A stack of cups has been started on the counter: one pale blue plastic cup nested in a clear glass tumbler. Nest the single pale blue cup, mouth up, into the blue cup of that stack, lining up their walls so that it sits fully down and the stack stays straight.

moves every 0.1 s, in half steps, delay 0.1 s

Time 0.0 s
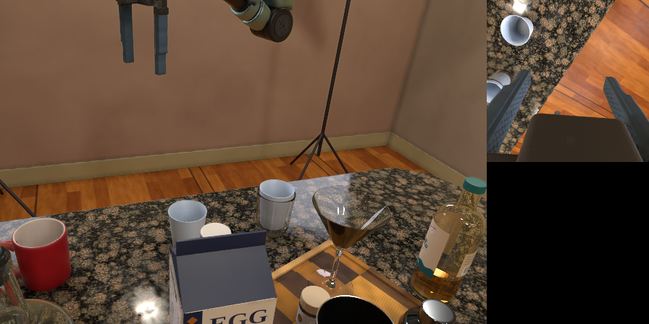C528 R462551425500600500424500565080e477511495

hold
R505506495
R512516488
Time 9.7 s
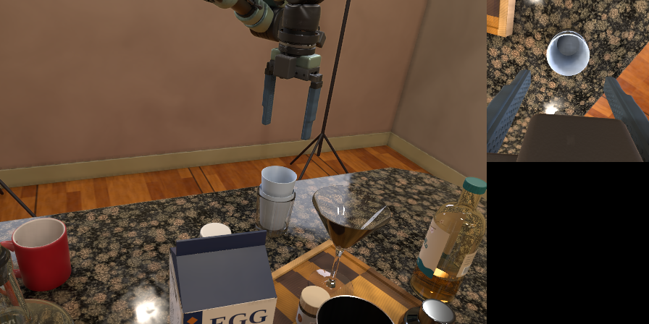C528 R528575424500600499424501564080e485517486

done
